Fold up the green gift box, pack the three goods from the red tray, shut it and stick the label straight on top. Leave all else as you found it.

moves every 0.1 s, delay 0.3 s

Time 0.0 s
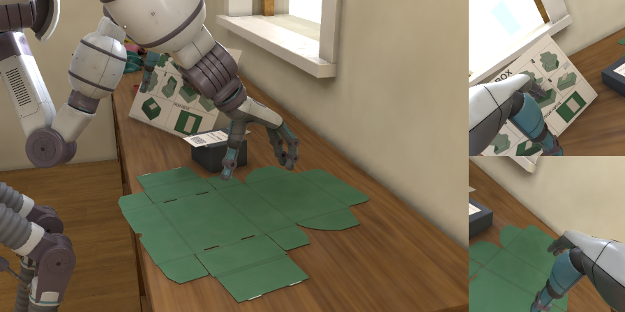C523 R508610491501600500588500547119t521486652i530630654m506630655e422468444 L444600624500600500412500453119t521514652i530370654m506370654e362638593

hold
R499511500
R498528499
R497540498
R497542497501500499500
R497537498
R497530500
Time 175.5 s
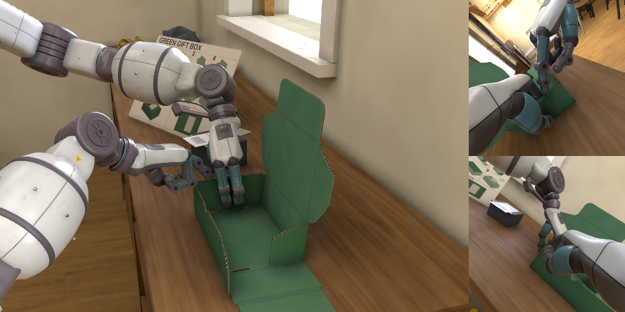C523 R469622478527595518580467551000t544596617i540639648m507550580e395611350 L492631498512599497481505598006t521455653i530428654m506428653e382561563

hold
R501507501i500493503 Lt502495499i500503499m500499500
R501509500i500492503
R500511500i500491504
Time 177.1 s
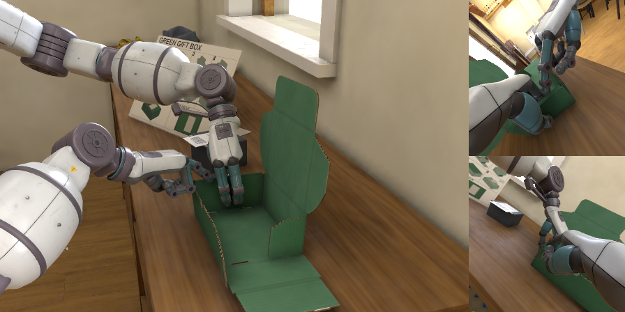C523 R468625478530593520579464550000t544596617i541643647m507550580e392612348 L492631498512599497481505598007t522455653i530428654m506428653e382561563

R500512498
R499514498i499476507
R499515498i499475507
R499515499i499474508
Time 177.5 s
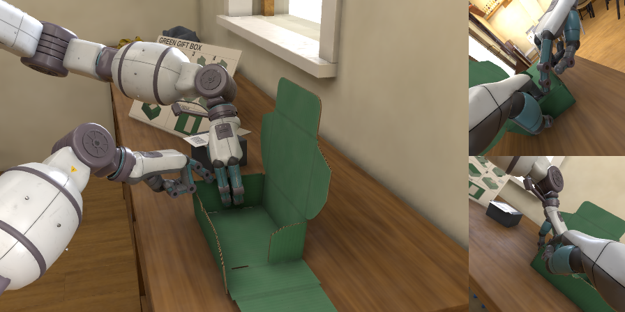C523 R469625477530593521579464550000t544596617i540641648m507550580e391611348 L492631498512599497481505598007t522455653i530428654m506428653e382561563

R499515499i499473508
Ri499472508
Ri499470508
Ri499469509
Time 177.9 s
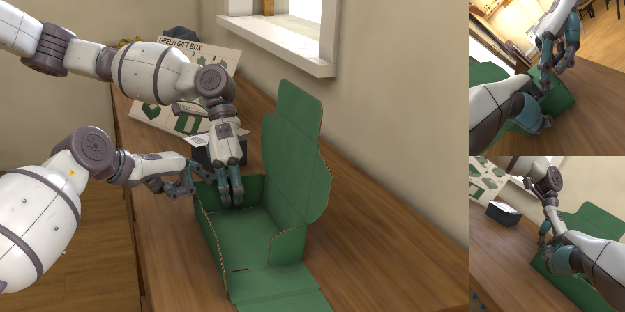C523 R469625477530593521579463549000t544596617i540643647m507550580e391611347 L492631498512599497481505598006t522455653i530428654m506428653e382561563

Ri499468509
Ri498467509
Ri498466509
R499515501i498465509
R498517501i497464509
R498518501i497463508
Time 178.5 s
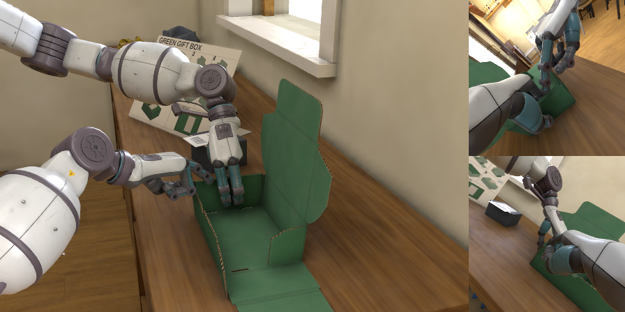C523 R469625477531593522579462549000t544596617i541642647m507550580e390611347 L492631498512599497481505598006t522455653i530427654m506428653e382561563

R497519501
R498519500i498461508
R498519500i498460508
Ri498459508
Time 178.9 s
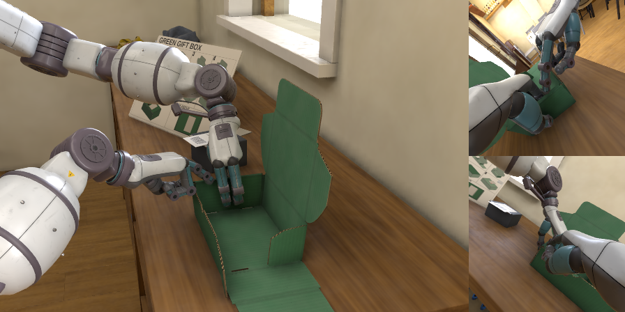C523 R469625477531592522579462549000t544596617i540642647m507550580e390612347 L492631498512599497481505598006t522455653i530427654m506428653e382561563

Ri498458508
Ri497457508
hold
Lt501496499i500502499
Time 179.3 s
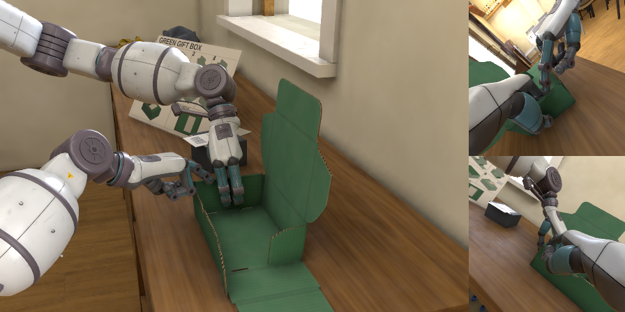C523 R469626477532592523578461548000t544596617i540641648m507550580e389612347 L492631498512599497481505598006t522455653i530427654m506428653e382561563

Ri498457508 Lt500499500i500501500
L501499501t500501500i500499500
Lm500499500
Lt500501500i500499500m500498500
Lt500501500i500499500m500498500
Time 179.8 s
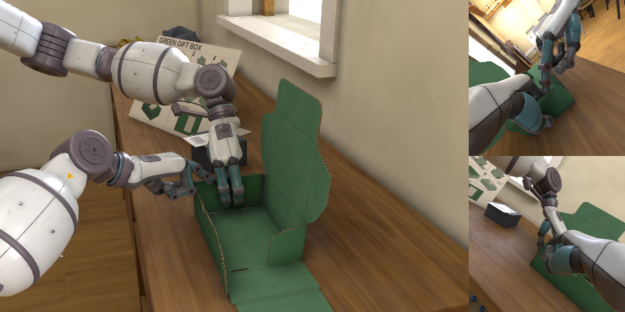C523 R469626477532592523578461548000t544596617i540641648m507550580e389612347 L492631498512599497481505598007t522455653i530427654m506428653e382561563

Lt500503500i500497500m500496500
Lt500508500i500493500m500493501
Lt500510500i500492500m500491501
Lm500494501
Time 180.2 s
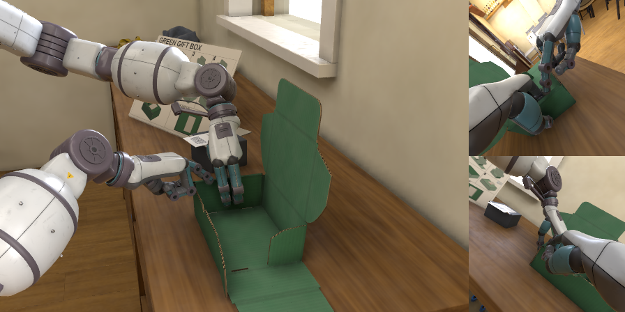C523 R469626477532592523578461548000t544596617i540641648m507550580e389612347 L492630498512599497481505598010t521456653i530426654m506426653e382561563

hold
hold
L502501501
hold
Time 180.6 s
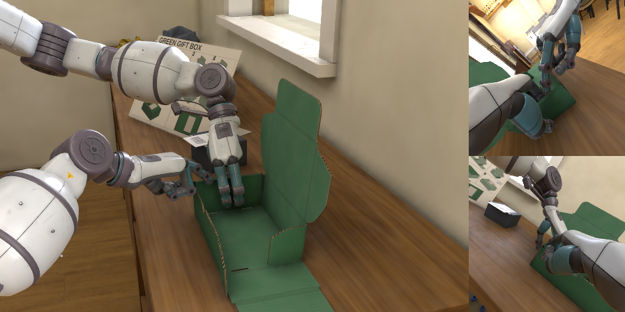C523 R469626477532592523578461548000t544596617i540641648m507550580e389612347 L492630498512599497481505598028t521466653i530418654m506417654e382561563

hold
Ri498457508
hold
R498516500
R498510500
